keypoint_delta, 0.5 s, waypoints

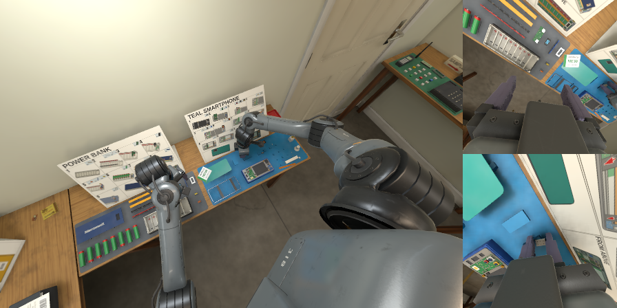R 61 883 396, 0 100 1, -10 -1 100, 25. L -219 661 151, 0 100 0, 62 0 79, 94. Base. Head -52 66. Camera 902, 0 91 41, 100 0 0

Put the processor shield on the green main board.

R501489497497501509501501489 L500500500 B500500500
